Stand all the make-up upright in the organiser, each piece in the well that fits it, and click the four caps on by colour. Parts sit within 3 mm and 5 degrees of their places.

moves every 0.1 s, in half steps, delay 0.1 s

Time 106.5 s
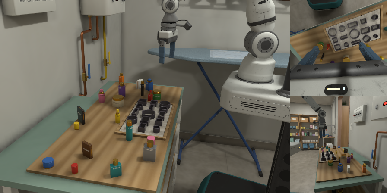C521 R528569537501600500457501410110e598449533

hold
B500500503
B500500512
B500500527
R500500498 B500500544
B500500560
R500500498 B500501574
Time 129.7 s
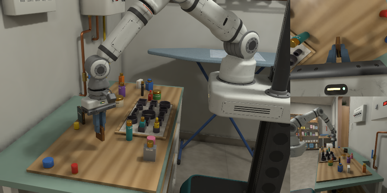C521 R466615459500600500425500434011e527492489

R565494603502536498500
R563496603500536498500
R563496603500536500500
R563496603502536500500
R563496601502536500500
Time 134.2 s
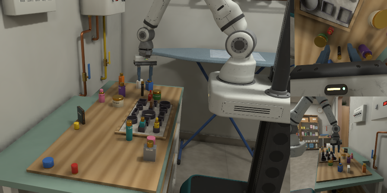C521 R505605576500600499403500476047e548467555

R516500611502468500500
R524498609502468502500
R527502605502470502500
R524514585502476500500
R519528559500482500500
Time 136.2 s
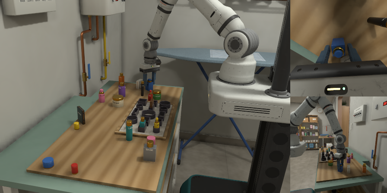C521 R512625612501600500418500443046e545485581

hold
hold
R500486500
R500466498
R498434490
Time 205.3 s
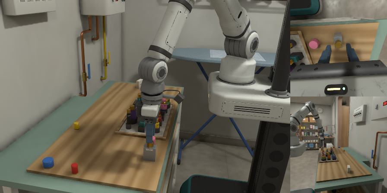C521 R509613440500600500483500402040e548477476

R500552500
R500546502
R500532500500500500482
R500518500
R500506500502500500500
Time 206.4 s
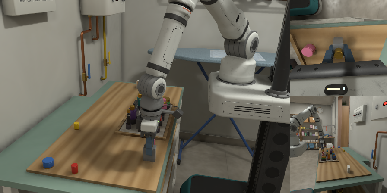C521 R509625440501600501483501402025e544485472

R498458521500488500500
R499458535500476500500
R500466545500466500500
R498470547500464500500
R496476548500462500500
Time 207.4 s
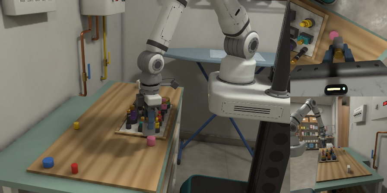C521 R508611460501600500533500406025e547472486

R497484552500460500500
R497484552500460500500
R499486551500462500500
R499486551500462500500
R497488554500462500500
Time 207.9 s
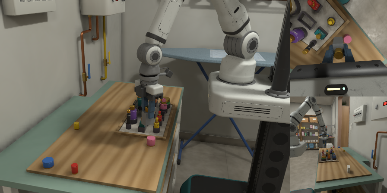C521 R508607473501600500563500423025e548467495

R497488554502460500500
R497490554502460500500
R497492552500462500500
R497496554500462500500
R497498554500462502500
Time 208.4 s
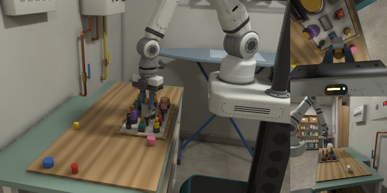C521 R507604486501600500586499448025e548464503

R497502552500460502500
R499510551500462500500
R498528549502470500500
R498542546502480500500
R498546529
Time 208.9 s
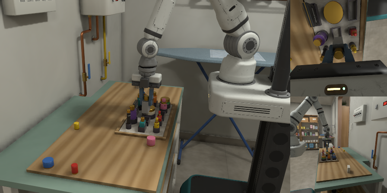C521 R506608499501600501597499477025e546464510

R501540512
R500524502
hold
hold
hold
hold
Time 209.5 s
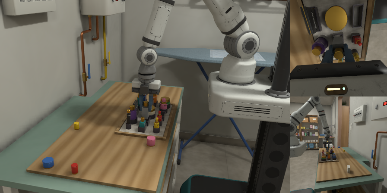C521 R506615502501600501598499479025e539469510

R500508502
R500518502
R500530500498500500500
R500532500
R500528500
R500520500500500500510
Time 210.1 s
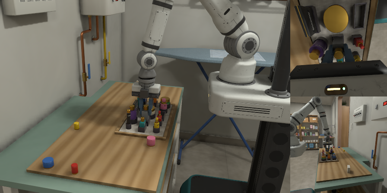C521 R506620502501600500598499479025e536473510

R500512500500500500509
hold
hold
hold
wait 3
R502482500
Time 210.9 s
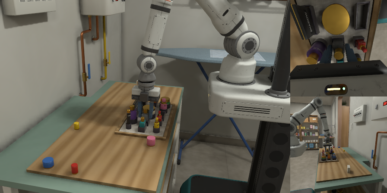C521 R506623502501600500598499479034e533475509

R500462500
R500432508
R500416520
R497420552500502500500
R495442581500506500500
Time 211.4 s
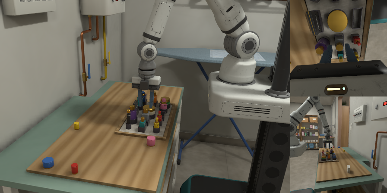C521 R506609505501600500598499479034e542467512

R494470604500508500500
R494492614502508500500
R493504618502508500500
R491512619502506500500
R491514619500508500500
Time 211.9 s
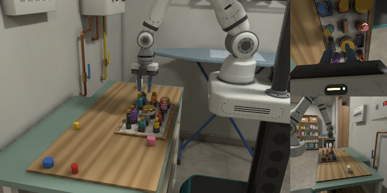C521 R504604531501600500596499472034e547462528

R492516616500508500500
R492516616502508500500
R492514616502508500500
R493514618502508500500
R493514618502508500500
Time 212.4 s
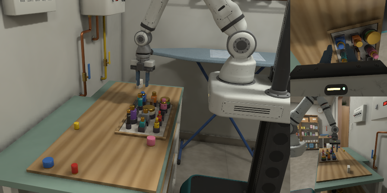C521 R502608561501600499594498466034e544466545

R493514618502506500500
R492514616500508500500
R492514616500508502500
R492514616502508502500
R492514616502508500500
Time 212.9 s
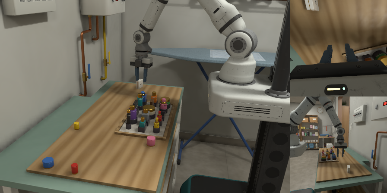C521 R500611590501600499592499460034e543473562

R492516616502508500500
R494518612500508500500
R495518601500506500500
R495518573
R497516542502502502500
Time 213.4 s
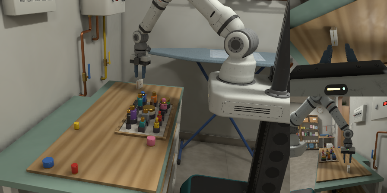C521 R498616618501600499589498454034e543484578

R499510515
hold
hold
hold
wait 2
R500508500
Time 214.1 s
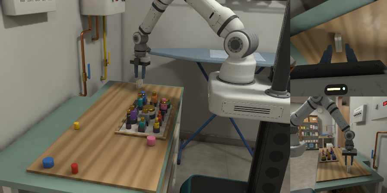C521 R497618621501600500589499454034e542487581

R500518500
R500530500
R500534500
R500530500
R500520500500500500481
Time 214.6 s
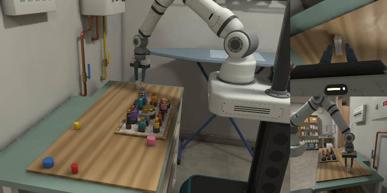C521 R497623621501600500589499454034e541491582

R498510500
R500506500
hold
hold
hold
R502486498
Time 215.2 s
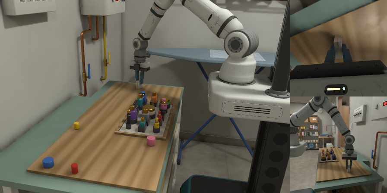C521 R497626621501600500589499454018e540493583

R504468489
R510448461500498500500
R518438431500496500500
R523442407500492500500
R524454394500492500500
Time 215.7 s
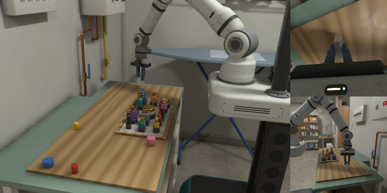C521 R499617614501600500589499455018e543484577

R527466390500492498500
R527470388500492498500
R529472387498492500500
R529476387498490500500
R529478387498490500500
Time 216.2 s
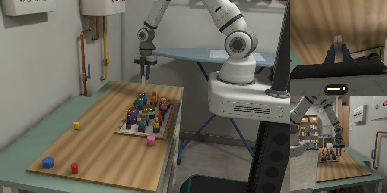C521 R506608586501600500592499461018e548469561

R527478388500492498500
R527476388500492500500
R526476386500492500500
R526478386498492500500
R526480386498492498500
